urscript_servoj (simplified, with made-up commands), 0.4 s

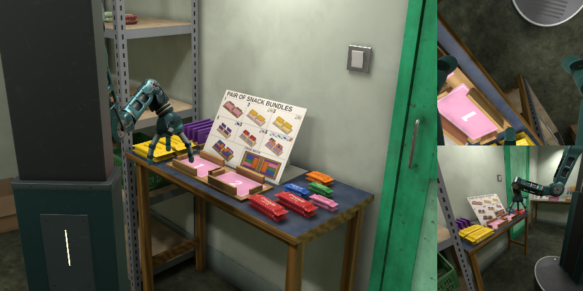R joints 19 10 99 -42 -105 -102, 390 -180 125, 0 0 -100, 33 95 0, 145, tips 0 -81 152, 70 40 152, -70 40 152. Torso joints 777. Base. Camera -1147 -386 730, 94 2 -34, 3 -100 1
servoj([0.3247, 0.1759, 1.7315, -0.7284, -1.8301, -1.7872])
rq_move(4)
set_thumb([0.000, -0.081, 0.152])
set_index([0.070, 0.040, 0.152])
set_middle([-0.070, 0.040, 0.152])
set_torso([0.777])
set_base([0.000, 0.000, 0.0000])

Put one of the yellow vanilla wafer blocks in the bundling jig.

servoj([0.3239, 0.1799, 1.7242, -0.7280, -1.8290, -1.7850])
rq_move(5)
set_index([0.070, 0.041, 0.152])
set_middle([-0.070, 0.041, 0.152])
set_base([0.057, 0.000, -0.0006])
